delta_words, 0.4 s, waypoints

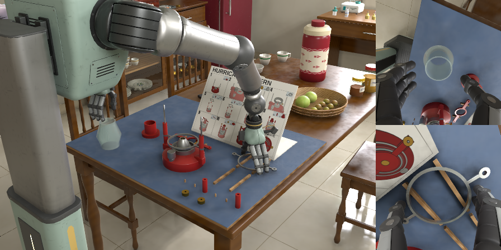R 222 832 1368, 0 100 0, 32 0 -95, 126, tips 0 -75 145, 23 74 147, 0 74 147, -23 102 129. L -351 692 1544, 1 100 0, 44 -1 90, 88, tips 0 54 145, 23 -52 147, 0 -52 146, -23 -52 147. Base. Camera 863, -1 44 90, 100 3 0

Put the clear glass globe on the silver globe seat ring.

R away 1 tipaway 0 close 13t500510500i500489500m500489500r500500501 L right 0t500500500i500500500m500500500r500500500 B500500500
